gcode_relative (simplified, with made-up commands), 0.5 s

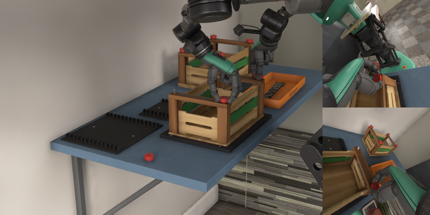R 354 -126 154, -1 0 -100, 61 -79 0, 18, tips 19 31 124, 24 62 125, 5 66 125, -10 43 56, -22 42 51. L 356 122 154, 1 -2 -100, 93 37 0, 19, tips 18 -31 124, 25 -65 125, 6 -66 125, -10 -43 56, -22 -42 50. Base. Camera -285 1435 667, 51 -79 -35, -84 -54 -3

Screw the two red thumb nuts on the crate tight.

T1 G91 G1 X4.1 Y-2.6 Z20.5 A-0.4 B0.2 C1.5 S41.2
T1 M100 (thumb) -3.0 -16.2 0.4
T1 M100 (index) 0.5 15.6 0.5
T1 M100 (middle) 1.0 12.6 0.3
T1 M100 (ring) 0.1 -3.2 3.2
T1 M100 (little) 0.7 -3.0 3.1
T2 G91 G1 X2.3 Y1.6 Z18.8 A-0.1 B-0.1 C1.1 S41.5
T2 M100 (thumb) -1.3 15.9 0.5
T2 M100 (index) -0.2 -12.6 0.3
T2 M100 (middle) 0.0 -12.6 0.2
T2 M100 (ring) 0.1 1.3 2.1
T2 M100 (little) 0.3 2.2 2.5
